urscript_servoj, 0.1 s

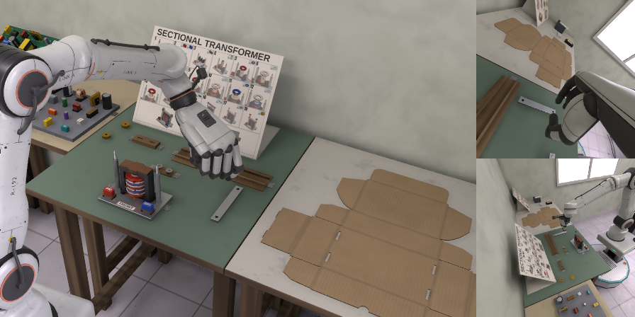R joints 12 12 101 -64 89 81, 535 -240 96, -1 1 -100, -29 -96 -1, 15, tips 24 40 155, 25 93 157, 9 61 105, -14 57 94, -31 55 84. Torso joints 357. Base. Camera -438 -604 899, 77 24 -58, 33 -94 5
servoj([0.2168, 0.2169, 1.7587, -1.1204, 1.5505, 1.4125])
rq_move(226)
set_thumb([0.024, 0.040, 0.155])
set_index([0.025, 0.093, 0.157])
set_middle([0.009, 0.061, 0.105])
set_ring([-0.014, 0.057, 0.094])
set_little([-0.031, 0.055, 0.084])
set_torso([0.357])
set_base([0.000, 0.000, 0.0000])

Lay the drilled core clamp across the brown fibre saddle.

servoj([0.2571, 0.2260, 1.8219, -1.1178, 1.3414, 1.4262])
set_thumb([0.024, 0.041, 0.154])
set_middle([0.009, 0.061, 0.106])
set_ring([-0.014, 0.057, 0.093])
set_little([-0.030, 0.055, 0.084])
